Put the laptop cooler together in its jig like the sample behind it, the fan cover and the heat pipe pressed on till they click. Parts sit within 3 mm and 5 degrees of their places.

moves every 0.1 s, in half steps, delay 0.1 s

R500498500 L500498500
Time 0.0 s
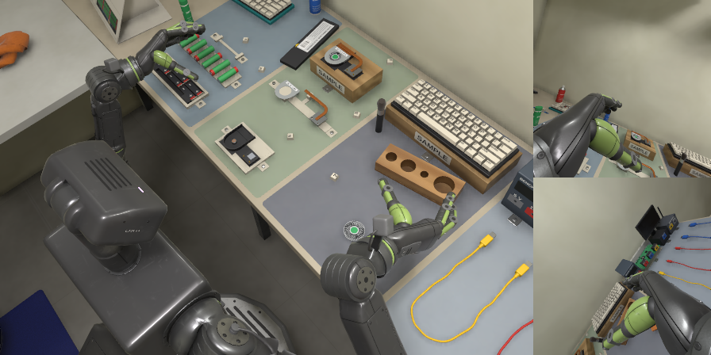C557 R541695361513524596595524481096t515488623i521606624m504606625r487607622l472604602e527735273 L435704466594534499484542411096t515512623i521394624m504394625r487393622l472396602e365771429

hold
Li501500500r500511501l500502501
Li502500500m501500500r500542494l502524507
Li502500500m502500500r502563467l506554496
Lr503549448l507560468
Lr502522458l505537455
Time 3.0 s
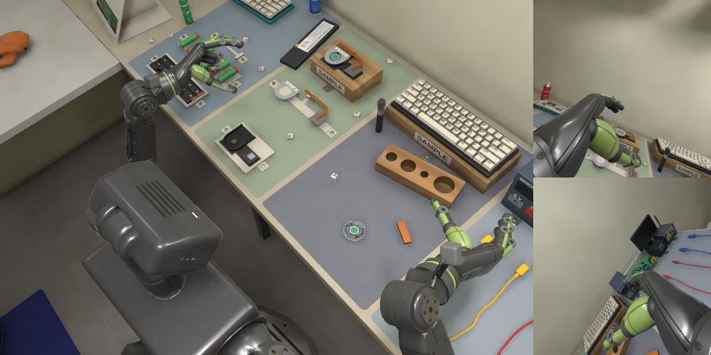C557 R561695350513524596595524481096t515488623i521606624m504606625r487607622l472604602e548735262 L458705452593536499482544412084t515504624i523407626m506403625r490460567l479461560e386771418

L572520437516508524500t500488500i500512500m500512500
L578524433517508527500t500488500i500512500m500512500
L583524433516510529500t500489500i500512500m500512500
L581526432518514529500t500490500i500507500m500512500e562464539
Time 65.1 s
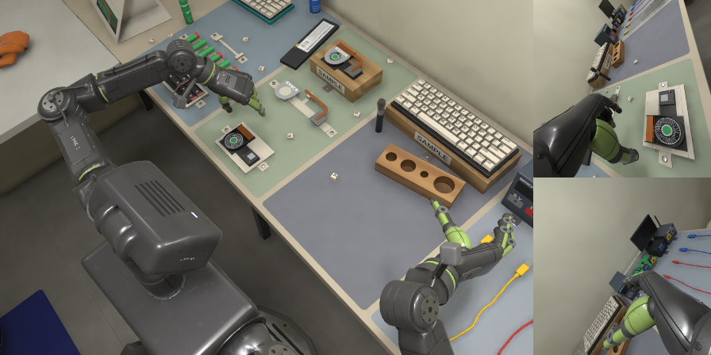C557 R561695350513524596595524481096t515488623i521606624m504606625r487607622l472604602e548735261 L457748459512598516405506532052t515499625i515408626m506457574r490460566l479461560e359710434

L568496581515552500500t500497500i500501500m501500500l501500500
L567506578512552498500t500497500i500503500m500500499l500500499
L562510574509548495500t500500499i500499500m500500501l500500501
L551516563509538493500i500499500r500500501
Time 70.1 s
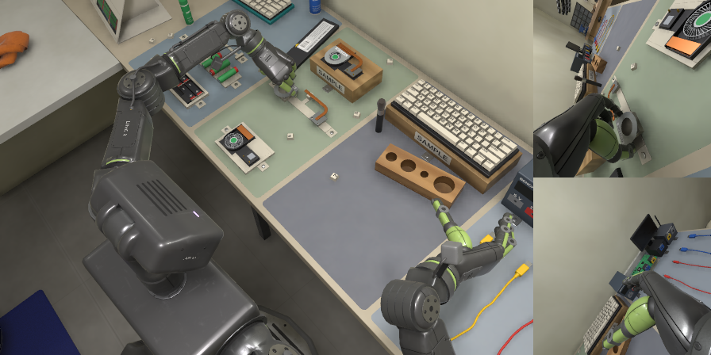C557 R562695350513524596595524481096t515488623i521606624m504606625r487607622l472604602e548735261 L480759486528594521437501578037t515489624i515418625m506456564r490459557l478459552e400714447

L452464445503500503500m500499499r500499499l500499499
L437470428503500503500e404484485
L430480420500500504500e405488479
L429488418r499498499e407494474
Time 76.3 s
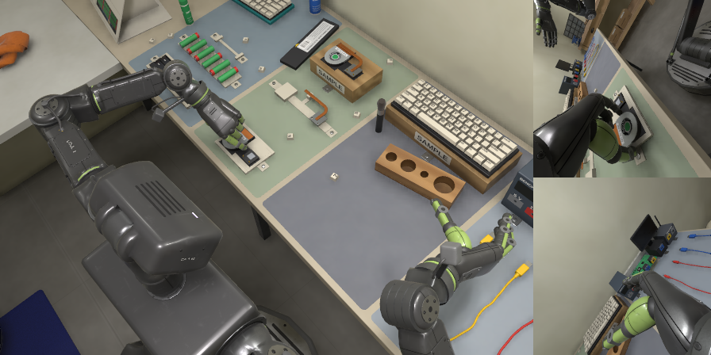C557 R561695350513524596595524481096t515488623i521606624m504606625r487607622l472604602e548735261 L446761446525595520438500578044t514493624i515413625m506457568r490458558l478459553e353712431

L499494497r500501505
L499490497r500501505l500501504
L500484500r500500502
L500480500m500500501
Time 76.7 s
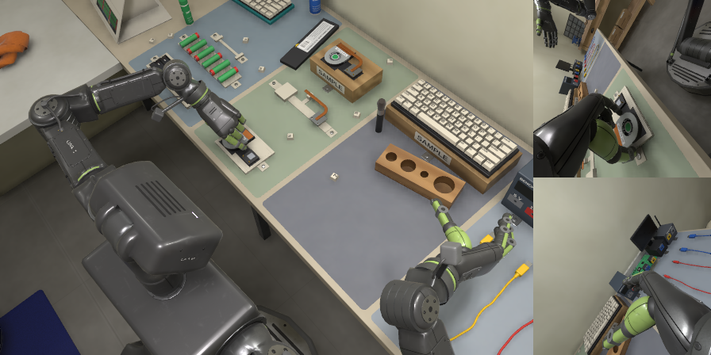C557 R561695350513524596595524481096t515488623i521606624m504606625r487607622l472604602e548735261 L446761446525595521438500578044t514493624i515413625m506457573r490460565l478461559e353712431

L500482500
L501490498l501500500
hold
hold
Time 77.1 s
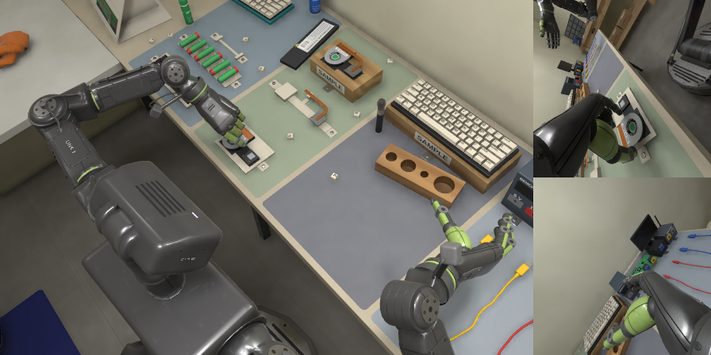C557 R561695350513524596595524481096t515488623i521606624m504606625r487607622l472604602e548735261 L446758446525595521438500578044t514493624i515413625m506457574r490460566l478461560e353711431

hold
L500498500494500504500t500489500i500510500
L500498500489500511500t500488500i500512500
L502498501488498512500t500489500i500511500
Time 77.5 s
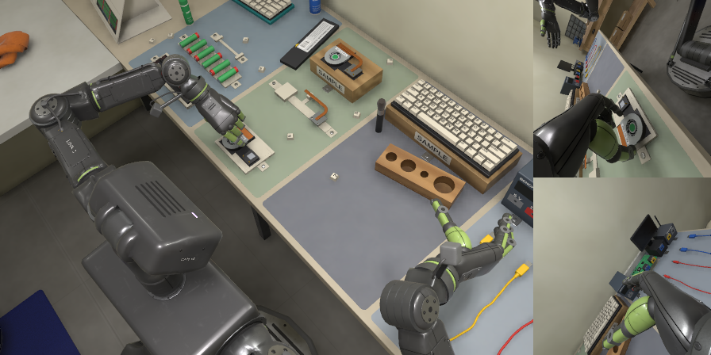C557 R561695350513524596595524481096t515488623i521606624m504606625r487607622l472604602e548735261 L446758446523596518438501578036t514488624i515419626m506457574r490460566l479461560e354711431

L502498501490498513500t500491500
L499496502487500514500i500506500
L498496499487500514500t501498500
L500498500488500512500t501501500i500502500
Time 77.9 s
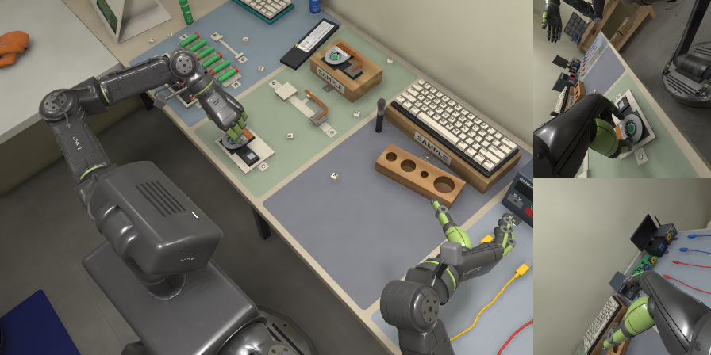C557 R561695350513524596595524481096t515488623i521606624m504606625r487607622l472604602e548735261 L446757446513599509437501578020t514477624i515428626m506457574r490460566l479461560e358711434

L500498500488500512500t501496499i501505499m500500498r500500499l500500499
L500500500487500514500t500501500i500501500m500499500r500500501l500500501
L499500502490500513500t500497499i500505499m500500499r500500499l500500499
L500502500494500508500t500498500m500500498r500499498l500500498
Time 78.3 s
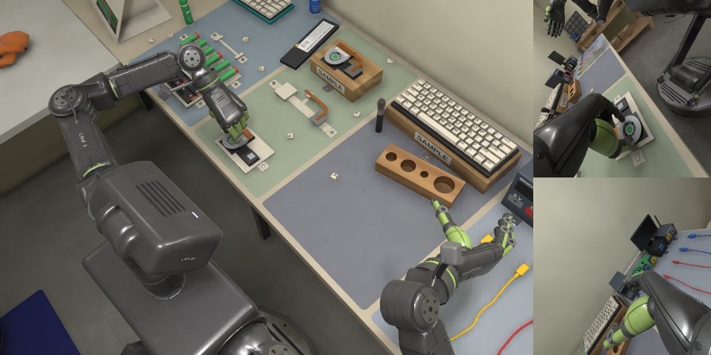C557 R561695350513524596595524481096t515488623i521606624m504606625r487607622l472604602e548735261 L445758446504600500437502577018t515477624i515431625m506457573r490460566l479461560e363712437

L498506499t500500501i500499500m500500501r500500501l501500500
L499510497t500501501l500500501
L498510499r500500502
L500512500e499496502
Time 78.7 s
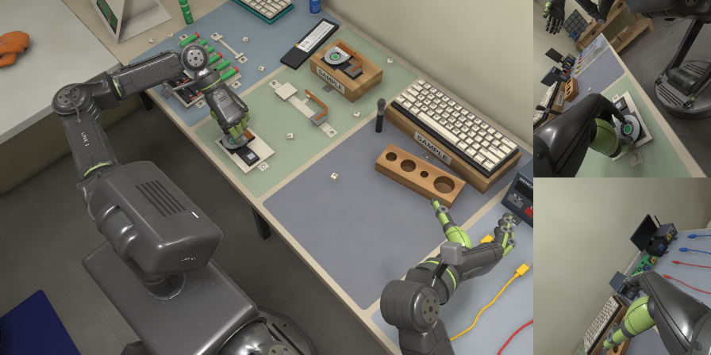C557 R561695350513524596595524481096t515488623i521606624m504606625r487607622l472604602e548735261 L445759446501600499437502577017t515476624i515431625m506457574r490460566l479461559e365712438

L500518500e499498502
L500522500e498502499
L498526499i499498501e498504499
L498526499
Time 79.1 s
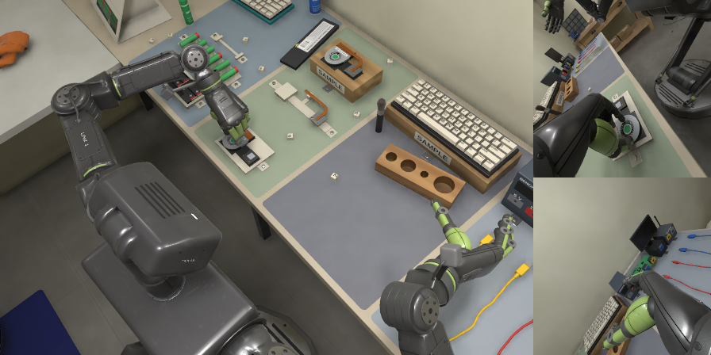C557 R561695349513523596595524481096t515488623i521606624m504606625r487607622l472604602e548735261 L445759446501600500437501577018t515476624i515431625m506457574r490460566l478461560e365711438

L497528501
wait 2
L499510502
L497492501i500497500
L499472502
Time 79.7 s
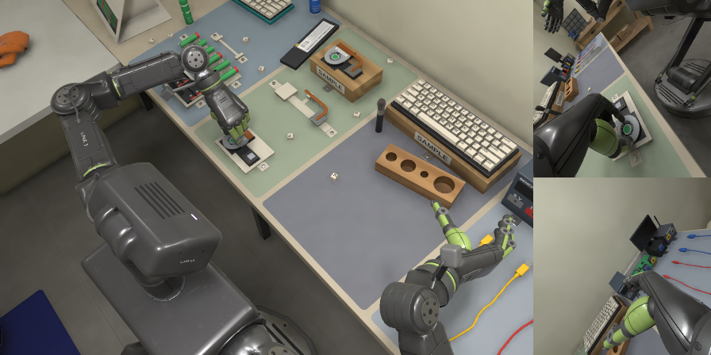C557 R561695349513523596595524481096t515488623i521606624m504606625r487607622l472604602e548735261 L445759446501600500437501577017t515476624i515431625m506457574r490460566l478461560e365711438

L500458500i500499500
L499470497i500501500
hold
hold
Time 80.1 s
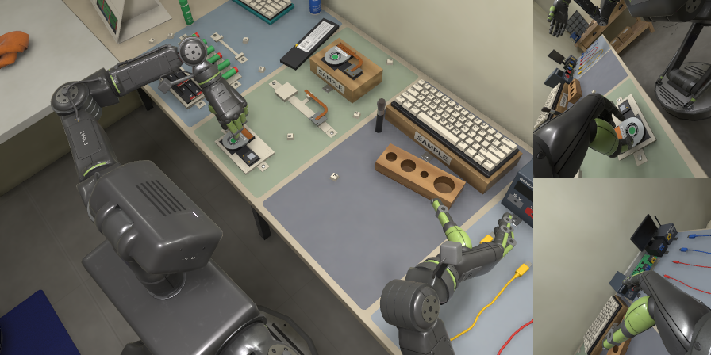C557 R561695350513524596595524481096t515488623i521606624m504606625r487607622l472604602e548735261 L445753446501600499437502577019t515476625i515429625m506456574r490460566l478461560e365710438

hold
Lt500501500i500499500
Lt500508501i500492501
Lt500519502i499479502
Lt500528500i500474500
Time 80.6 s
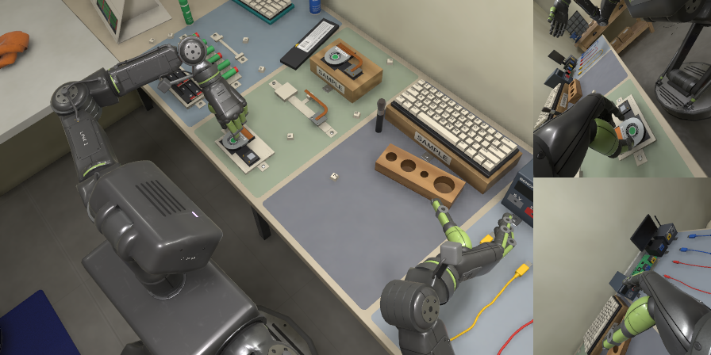C557 R561695350513524596595524481096t515488623i521606624m504606625r487607622l472604602e548735261 L445753446501600499437502577026t515481625i515424626m506456574r490460566l478461560e365710438

Lt501523498i501476496
Lt501515497i501486496
Lt500509498
Li500499500
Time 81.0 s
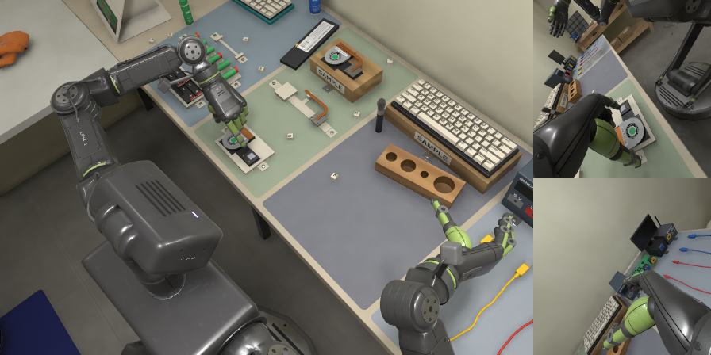C557 R561695350513524596595524481096t515488623i521606624m504606625r487607622l472604602e548735261 L445753446501600499437502577067t516508624i515396624m506456574r490460566l478461560e365710438

Li500501501
Li500501501
Li500499500
hold
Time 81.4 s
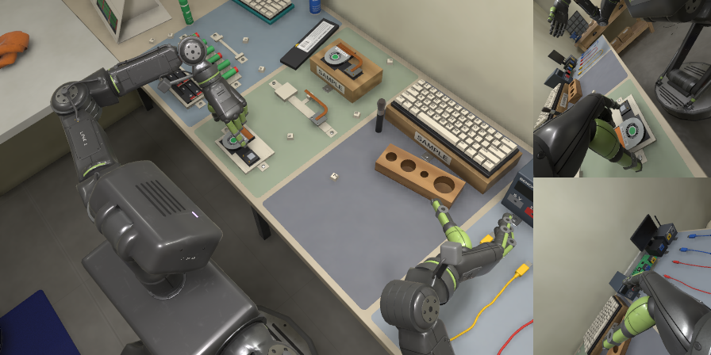C557 R561695350513524596595524481096t515488623i521606624m504606625r487607622l472604602e548735261 L445753446501600499437502577071t515512623i515396624m506456574r490460566l478461560e365710438

hold
hold
L514486502503500499500t500485501i500511501
L533476505506500496500t500483500
L559476510517500490500t500486497i500514498
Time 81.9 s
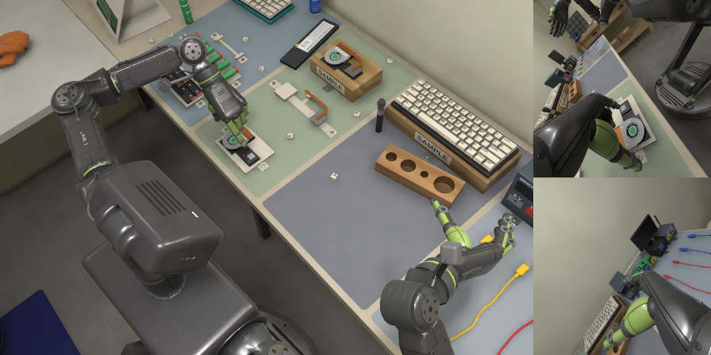C557 R561695350513524596595524481096t515488623i521606624m504606625r487607622l472604602e548735261 L446752446501600499437501577066t515508624i515398625m506456574r490460566l478461560e366710438

L581482515527498483500t500490491i500513488
L597488517528500479500t500489484i500514483e547492518
L604494520522500479500t500492488i500509487e559492521
L607500524511500485500t500496492e578496522
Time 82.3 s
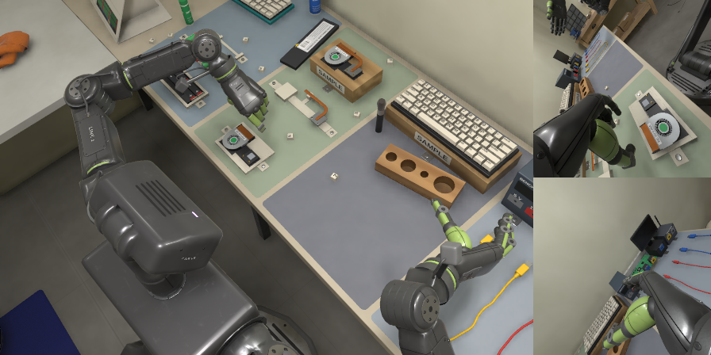C557 R561695350513524596595524481096t515488623i521606624m504606625r487607622l472604602e548735261 L462749450512598515436496577036t516489615i516419614m506456574r490460566l478461560e374709442

L606506526501500494500t500498499i500500501r500500499e597500522
L604510527488500508500t500496499i500503500m500500497r500500497l501500498e626498516
L598512526477500518500t500499500i500500499m500500499r500500499l501500500e643500506
L586518523476502520500t500498500i501502498m500500499r500500499l500500499e648502493
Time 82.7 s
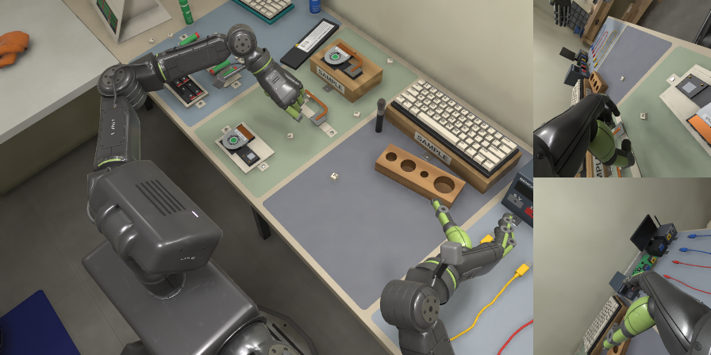C557 R561695350513524596595524481096t515488623i521606624m504606625r487607622l472604602e548735261 L485750456515598516436497577029t516483608i516423609m506456574r490460565l479461559e395708447

L573524518479502519500t500501499i500499499
L549526512487500514500m500500502r500500501l500500501
L528520505495498507500
L507516503499498502500i500499500m500500501
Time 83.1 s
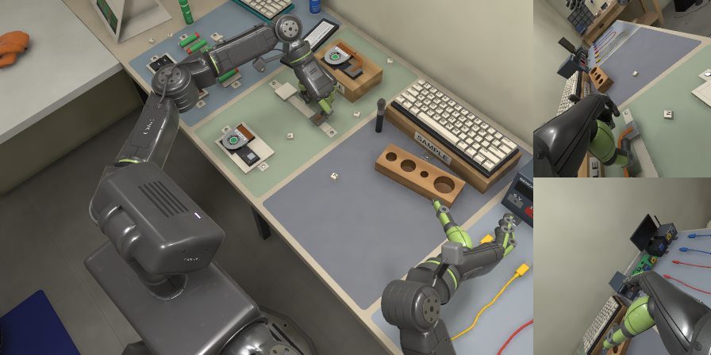C557 R562696350513524596595524481096t515488623i521606624m504606625r487607622l472604602e548735261 L501755460501600500437500578028t516483607i516423607m506457573r490460565l478461559e424709444

hold
hold
hold
hold
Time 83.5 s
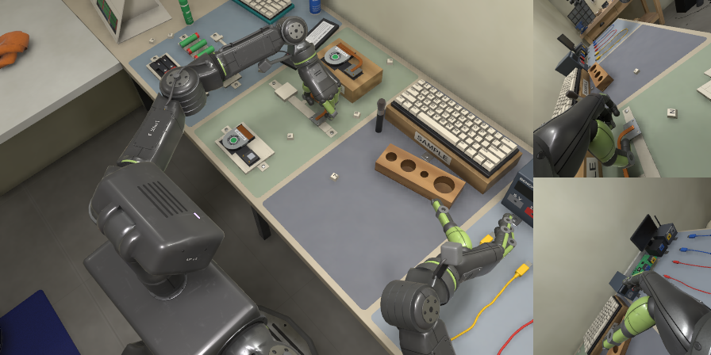C557 R562695350513524596595524481096t515488623i521606624m504606625r487607622l472604602e548735261 L502757460500600500437500577029t516483607i516423607m506457574r490460566l479461560e426710443

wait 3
L497496501
hold
L498498499
hold
L498504499
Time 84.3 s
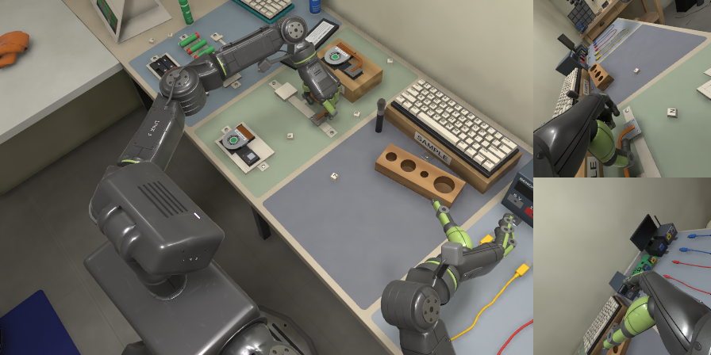C557 R562695350513524596595524481096t515488623i521606624m504606625r487607622l472604602e548735261 L502757460500600500437500577029t516483607i516423607m506457574r490460566l479461560e426710443

L499518502
L498532504500502500500
L498538504
L497534501
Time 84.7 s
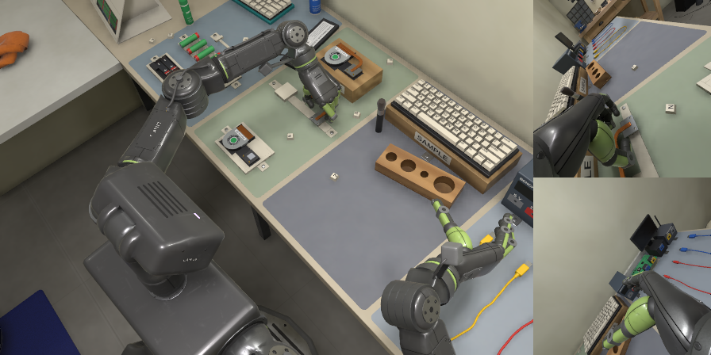C557 R562695350513524596595524481096t515488623i521606624m504606625r487607622l472604602e548735261 L502762461500600500437500578029t516483607i516423607m506457574r490460566l479461560e427712443

L498526499
L498516499
L498506499
hold
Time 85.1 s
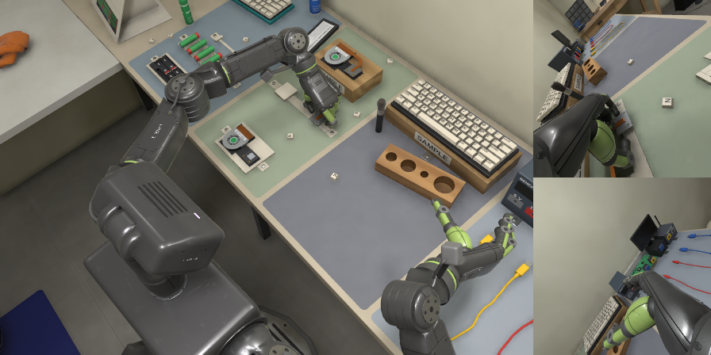C557 R561695350513524596595524481096t515488623i521606624m504606625r487607622l472604602e548735261 L502767461500600500437500578029t516483607i516423607m506457574r490460566l479461560e428715442

hold
L499494497t501494500i501505500
L498488495
L497486497i500505500
Li500505500
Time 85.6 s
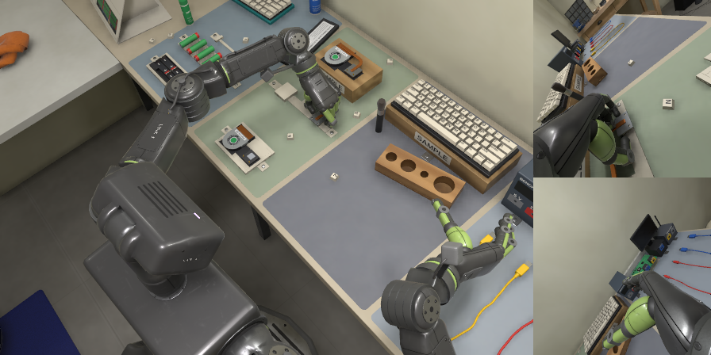C557 R562695350513524596595524481096t515488623i521606624m504606625r487607622l472604602e548735261 L502766461500600500438500578023t517479607i517426608m506457574r490460566l479461560e427715443

Li500505500
Li501505500
Lt500501500i500501500
Lt500498499i500502499m500500499r500500499l500500499
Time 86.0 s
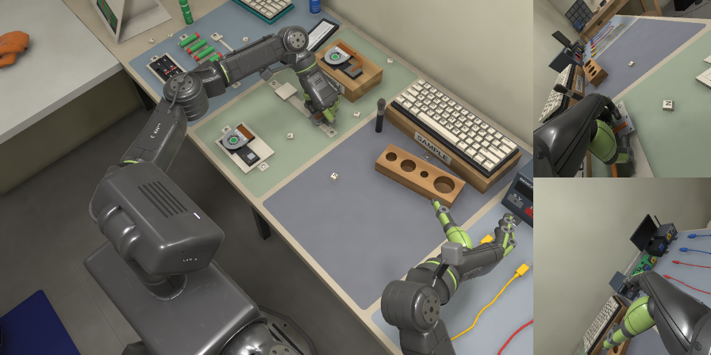C557 R562695350513524596595524481096t515488623i521606624m504606625r487607622l472604602e548735261 L502765461500600500437500578019t517477607i517432608m506457574r490460566l479461560e427715443

Lt500495498i500504498m500500497r500500497l501500497
Lt500494498i501505498
Lm500500497r500500497l501499497
Lt500494499i501507498m500500497r500500497l501500497
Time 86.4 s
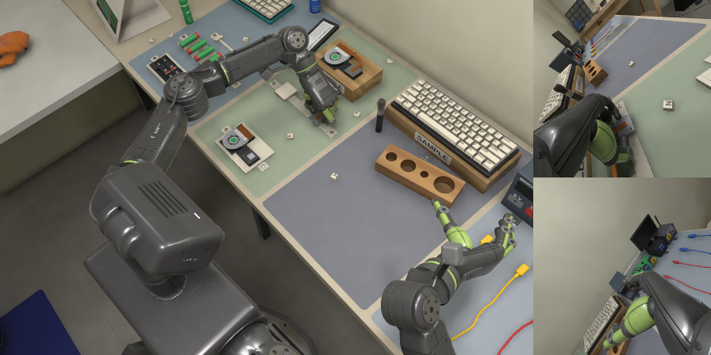C557 R562695350513524596595524481096t515488623i521606624m504606625r487607622l472604602e548735261 L502765461500600500437500578017t517476606i517432607m506456572r490460563l479461557e427715443

Lm500500497l500500498
Lm500500497r500500497l500500498
Lt501497499i501505498m500500497l500499498
hold
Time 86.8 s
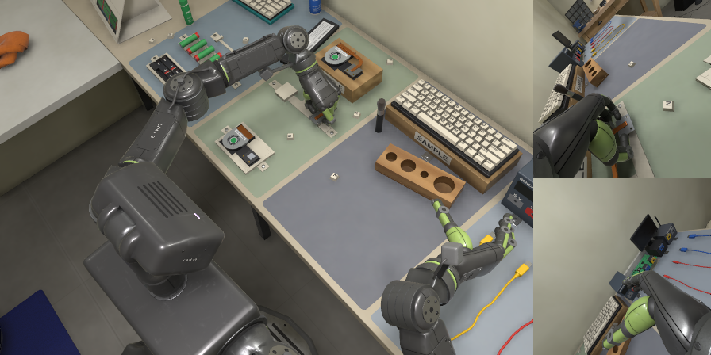C557 R562695350513524596595524481096t515488623i521606624m504606625r487607622l472604602e548735261 L502765461500600500437500578017t517475606i517432608m506456568r490460560l479460554e427715443

L498498499r500498499l500499500
L498492499
L494478498
L488464493503500497500e475480509
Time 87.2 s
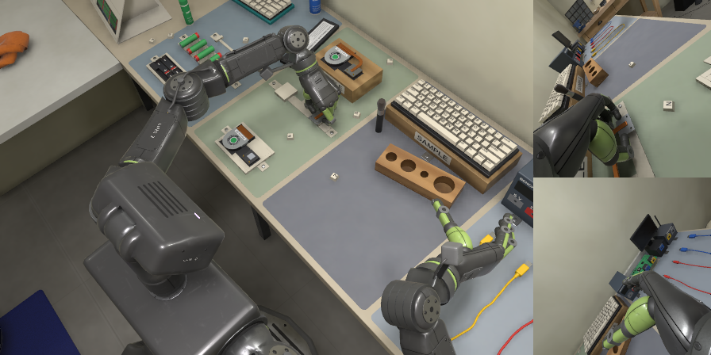C557 R562695350513524596595524481096t515488623i521606624m504606625r487607622l472604602e548735261 L502764461500600500437500578017t517475607i517432608m506456566r490458558l478459553e427715443

L468464482508500491500e430478522
L451470473513500486500m500500501r500500501
L437476465516498483500
L424478455517498481500
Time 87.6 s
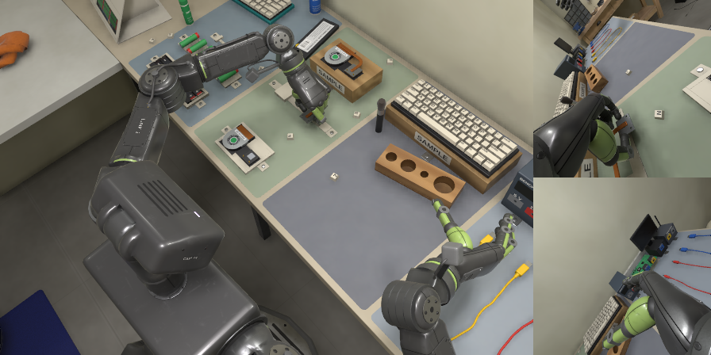C557 R562695350513524596595524481096t515488623i521606624m504606625r487607622l472604602e548735261 L495758457507599507437499578017t518475607i517432608m506456567r490458559l478459553e414711446

L412484445515500485500
L408490441e388494487
L408498441498500504500e409490483
L412504445487500516500
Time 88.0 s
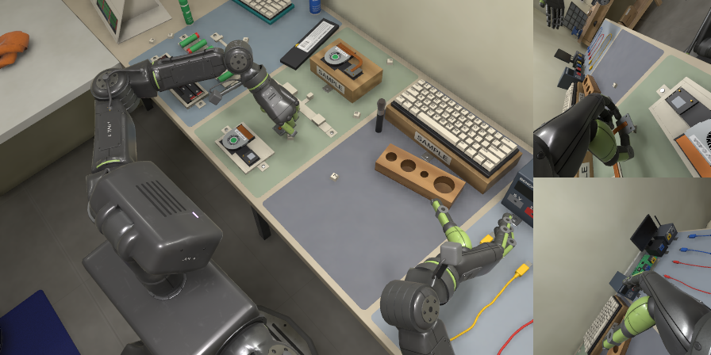C557 R561695350513524596595524481096t515488623i521606624m504606625r487607622l472604602e548735261 L477755446515597516436497577017t518475607i517432608m506456567r490458559l478459554e387710446

L419510450477500523500
L433518458478500521500
L448522469484502517500
L467524480491502511500
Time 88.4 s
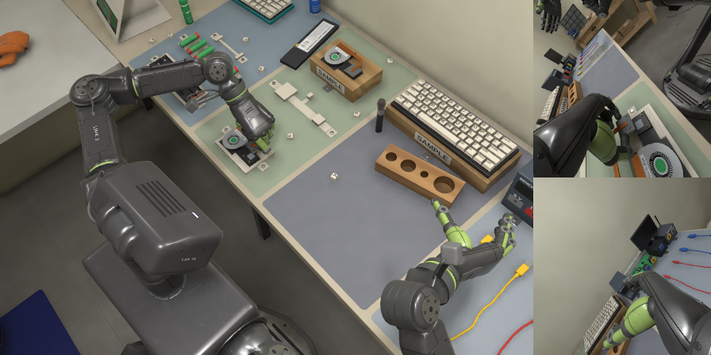C557 R561695350513524596595524481096t515488623i521606624m504606625r487607622l472604602e548735261 L461758435502600504436499577017t518475607i517432608m506456567r490458559l478459554e375710442

L483520489495500507500
L493512495
hold
hold
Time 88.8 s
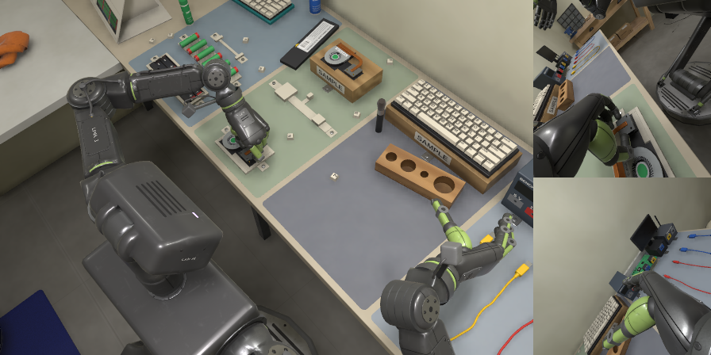C557 R561695350513524596595524481096t515488623i521606624m504606625r487607622l472604602e548735261 L457762433498600500436499577017t518475607i517432608m506456567r490458559l478459554e373711442

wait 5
L501498498
hold
L500498500
hold
hold
L503500499505500493500
